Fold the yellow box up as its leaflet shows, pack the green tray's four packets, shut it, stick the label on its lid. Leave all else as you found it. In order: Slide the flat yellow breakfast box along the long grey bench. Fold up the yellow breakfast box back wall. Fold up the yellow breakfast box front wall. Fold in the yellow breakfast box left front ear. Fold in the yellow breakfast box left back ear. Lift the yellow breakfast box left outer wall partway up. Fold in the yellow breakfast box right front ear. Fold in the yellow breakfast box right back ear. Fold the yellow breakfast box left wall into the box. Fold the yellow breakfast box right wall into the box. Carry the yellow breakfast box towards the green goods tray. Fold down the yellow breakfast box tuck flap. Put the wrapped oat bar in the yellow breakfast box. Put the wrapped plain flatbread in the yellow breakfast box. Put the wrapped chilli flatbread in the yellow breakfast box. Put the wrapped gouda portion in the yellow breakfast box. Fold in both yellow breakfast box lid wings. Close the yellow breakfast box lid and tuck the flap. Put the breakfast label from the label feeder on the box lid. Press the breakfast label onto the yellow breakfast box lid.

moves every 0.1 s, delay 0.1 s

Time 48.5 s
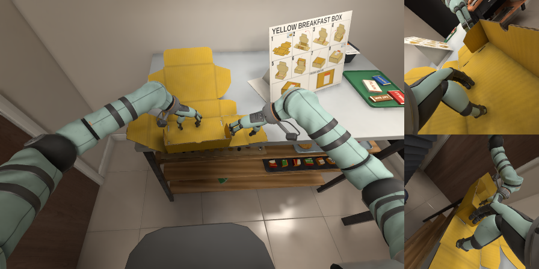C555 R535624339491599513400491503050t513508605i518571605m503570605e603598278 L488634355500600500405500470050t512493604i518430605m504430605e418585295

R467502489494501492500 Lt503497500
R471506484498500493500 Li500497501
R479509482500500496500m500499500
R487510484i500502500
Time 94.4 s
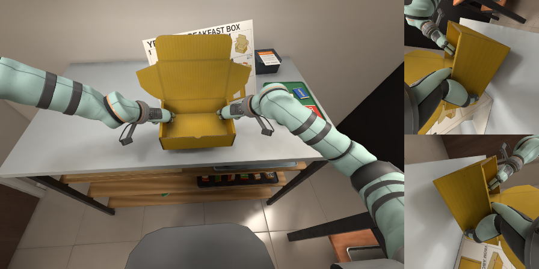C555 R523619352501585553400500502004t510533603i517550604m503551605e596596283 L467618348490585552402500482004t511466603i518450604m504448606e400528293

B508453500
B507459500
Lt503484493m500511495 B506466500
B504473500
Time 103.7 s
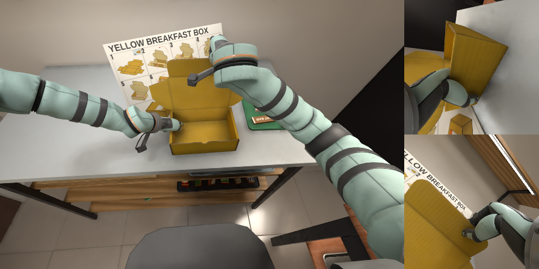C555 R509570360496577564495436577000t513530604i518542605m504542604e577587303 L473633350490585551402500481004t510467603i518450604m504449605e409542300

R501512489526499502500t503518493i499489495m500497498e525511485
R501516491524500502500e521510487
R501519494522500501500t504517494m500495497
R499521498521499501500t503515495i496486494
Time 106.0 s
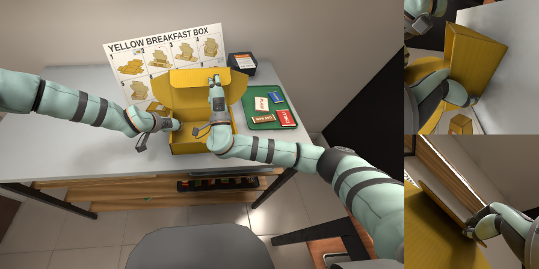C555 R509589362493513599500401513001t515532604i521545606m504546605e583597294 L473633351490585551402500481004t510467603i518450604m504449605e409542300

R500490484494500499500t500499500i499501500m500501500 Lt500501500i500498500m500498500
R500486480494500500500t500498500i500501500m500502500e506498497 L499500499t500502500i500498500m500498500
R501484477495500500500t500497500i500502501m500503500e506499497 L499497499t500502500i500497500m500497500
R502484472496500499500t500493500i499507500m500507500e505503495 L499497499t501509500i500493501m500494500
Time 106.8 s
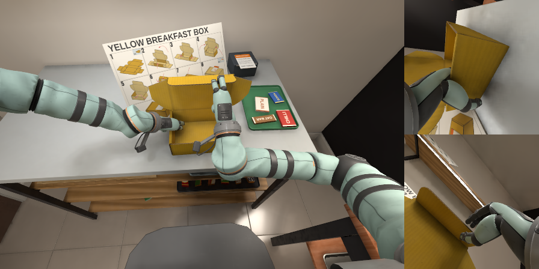C555 R511578340493528596498404528032t514517605i519561605m504562605e588600288 L473632350490585552402500481026t512479604i518440605m504441605e409542299

R515479502t499495500i499506500 L501488492i500501500
R529483513499500500500 L501480488
R543491517498500500500e543474491 L502475484
R548506516495500500500e547472483 L502479485
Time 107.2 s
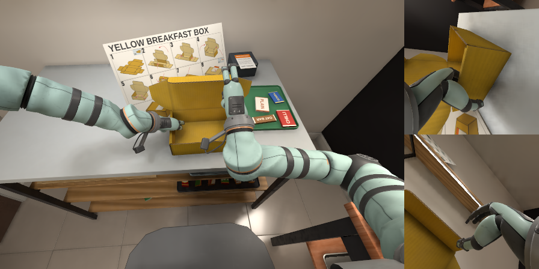C555 R518571341493530595498405530049t513508605i518570605m503570605e595596288 L473627347490585552402500481028t513481605i518441605m503440605e408537298

R546521514491499500500e543476476 L501484489
R542532513485499501500e537477475 L499483493
R538536513479499502500e531475480 L496478494499499499500
R532535513474498502500e525470486 L489469492497496497500
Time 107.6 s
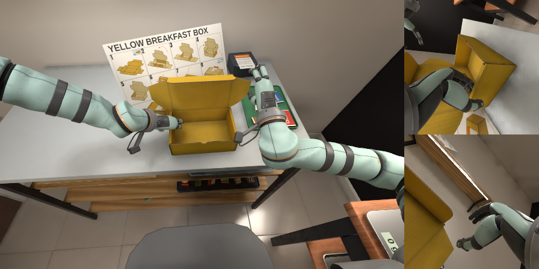C555 R537580348491543590498410543049t513509605i518570605m503570605e613584279 L473619342490585552402500481028t513481605i518440605m503440605e406530296

R528532512471497503500e520466491 L482462489495493494500
R524528511469497503500e515462496 L475466488492488489500
R522528511469497501500e510463501 L470476488488483485500
R520529513469495498500 L468482489486480484500
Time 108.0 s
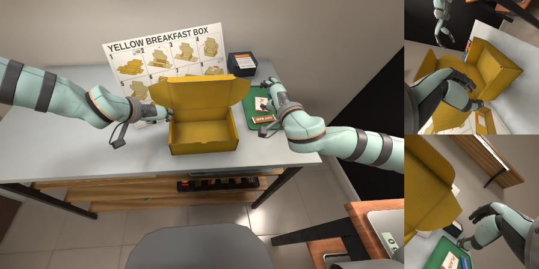C555 R551598354485579559498440580049t513509605i518570605m503570605e624566274 L464605337494590542406510467028t513481605i518440605m503440605e394518283

R520531515470494494500 L468486489486480484500
R521533518471495490500 L468486489486481484500
R519533520473495487500 L469486489486481483500
R514526517478496489500 L469486489486480483500
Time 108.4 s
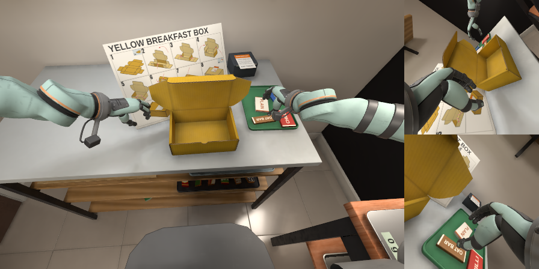C555 R561614360492598519487480597049t513509605i518570605m503570605e620557282 L451599332508597522425521438028t513481605i518440605m503440605e383517269

R508518513484498493500 L470487489487481484500
R504508506491499497500 L476489490490485488500
R501501501 L484492492493490492500
L492495496496495496500
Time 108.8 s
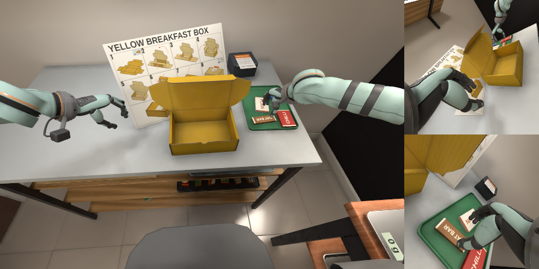C555 R565621365500600499483501599049t513509605i518570605m503570605e616556288 L441594328524596511446523419028t513481605i518440605m503440605e380514259

hold
hold
hold
hold
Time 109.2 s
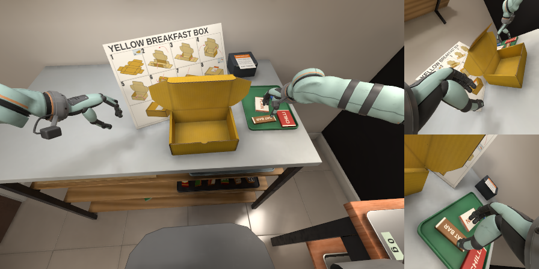C555 R565621365500600499483501599049t513509605i518570605m503570605e616557288 L439593327528596509451522416028t513481605i518440605m503440605e379513258

L500499498
R500498498
R501498497
hold
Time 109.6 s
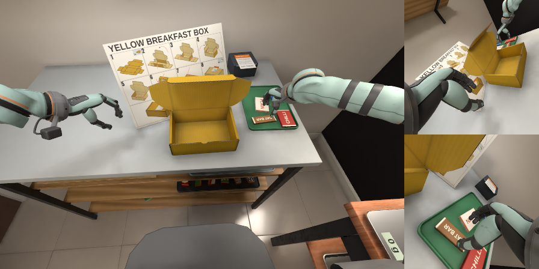C555 R565621365500600499483501599049t513509605i518570605m503570605e616556288 L439593327527596509450522416028t513481605i518440605m503440605e380513258

hold
hold
R499504499500501500500
R498511498501502500500
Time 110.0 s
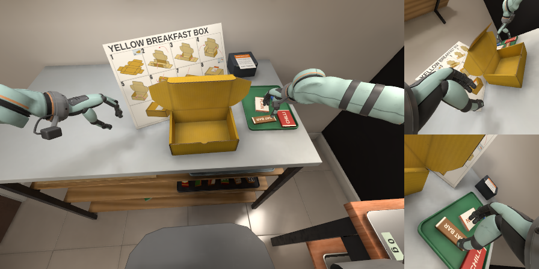C555 R565622364500600499484501599049t513509605i518570605m503570605e616557288 L439593327527596509450522416028t513481605i518440605m503440605e380513258

R498520498501503500500
R498525498501503500500
R499525498
R499521499500501500500
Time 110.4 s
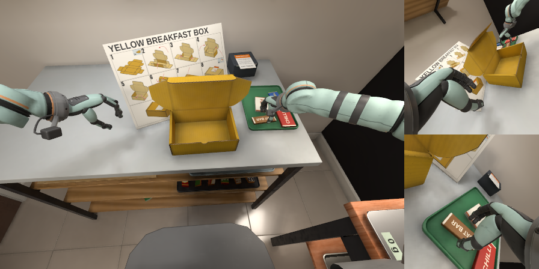C555 R564631364500600500487500599049t513509605i518570605m503570605e615562288 L439593327527596509450522416028t513481605i518440605m503440605e380513258

R500511499
hold
hold
hold
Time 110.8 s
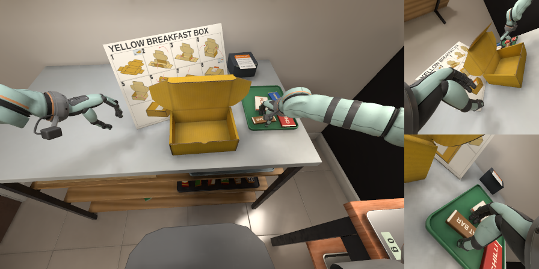C555 R564634364500600500488500599048t512509605i518570605m503570605e614565289 L439594327527596509450522416028t513481605i518440605m503440605e380513258

Rt500504500i500497500m501497500
Rt500506500i500495500m501495500
hold
Ri500495500m500495500
Ri500495500m500496500
Rt501505500i500495500m500496500
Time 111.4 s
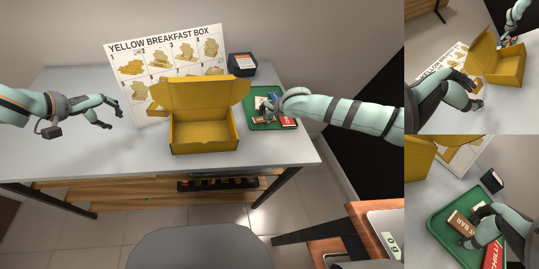C555 R564634364500600500488500599042t512512605i517568605m504565605e614565289 L439594328527596509450522416028t513481605i518440605m503440605e380513258

Rm500496500
Rt501505500i500495500m500496500
Rt501505500i500495500m500496500
Rt500505500m500496500
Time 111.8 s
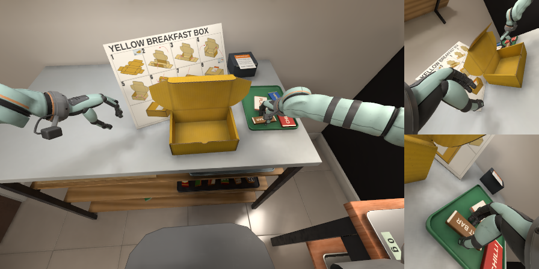C555 R564634364500600500488500599037t512514605i517566605m504561605e614565289 L439594328527596509450522416028t513481605i518440605m503440605e380513258

Rt500501500i500495500m500501500
Ri500495500m500501500
Ri500495500
Ri500494500
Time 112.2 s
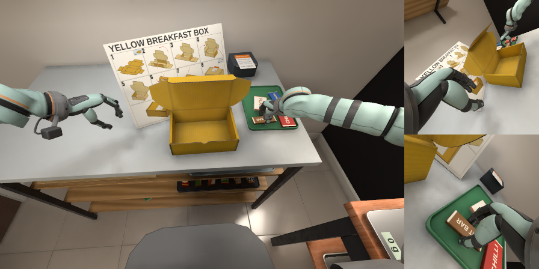C555 R564634365500600500488500599035t512514605i517563605m504560605e614565289 L439594328527596509450522416028t513481605i518440605m503440605e380513258

hold
Ri500493500
hold
Ri500492499
Ri500491499
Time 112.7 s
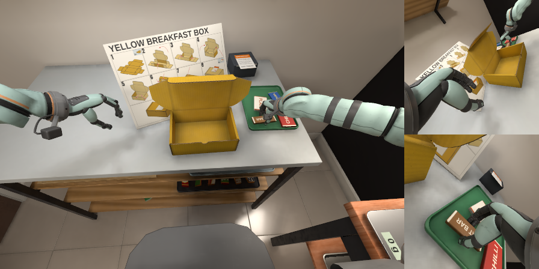C555 R564634365500600501488499599034t512514605i517561606m504560605e614565289 L439594327527596509450522416028t513481605i518440605m503440605e380513258

Ri500491499
Rt500504499i500496499
Rt501510498i500493498m500498499
Rt501515497i500490497m500496499
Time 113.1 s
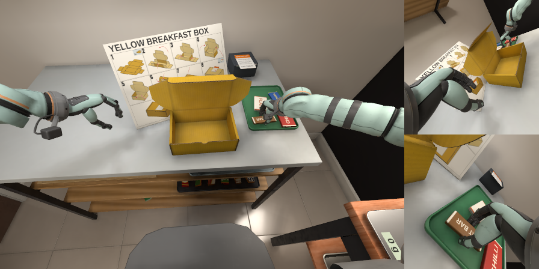C555 R564634365500600501488499599032t512515605i518559606m504560605e614565289 L439594327527596509450522416028t513481605i518440605m503440605e380513258

Rt501515497i500488497m500495499
hold
Rt501513498
hold
hold
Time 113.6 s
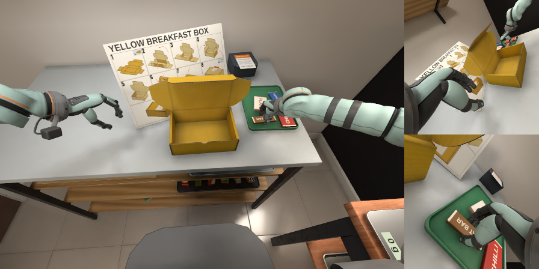C555 R564634365500600501488499599029t513518604i518559606m504560605e614565289 L439593327527596509450522416028t513481605i518440605m503440605e380513258

hold
R501500497
R501495497
R501487498
R500477499
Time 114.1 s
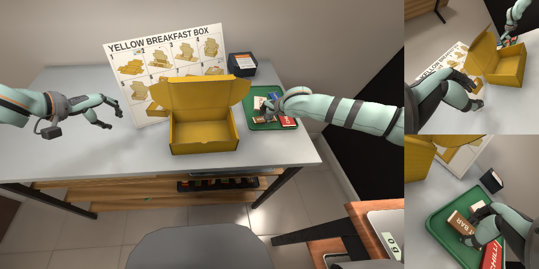C555 R564632364500600500488500599029t512517605i518558606m504559605e614564288 L439593327527596509450522416028t513481605i518440605m503440605e380513258

R500469499e503481501
R500465497e504477500
R498473489e506484495
R496483479e508491491
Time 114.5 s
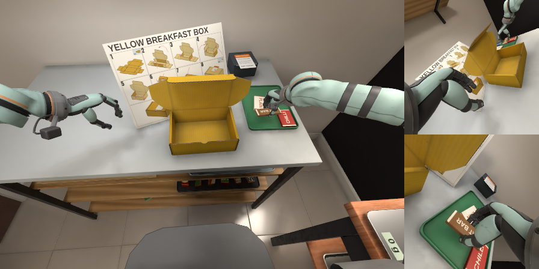C555 R564620363500600500488500599029t512517605i518557606m504559605e616557288 L439593327527596509450522416028t513481605i518440605m503440605e380513258

R489484468e509490490
R481480460499501500500
R471478462
R462479468
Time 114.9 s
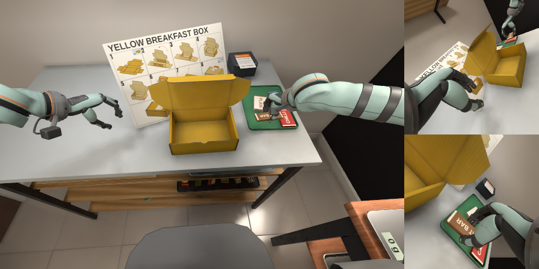C555 R556612347500600500489500599029t512517605i518557606m504559605e619551284 L439593327527596509450522416028t513481605i518440605m503440605e379512258

R455482474499501500500
R451485480
R449488486
R448491490500500500500
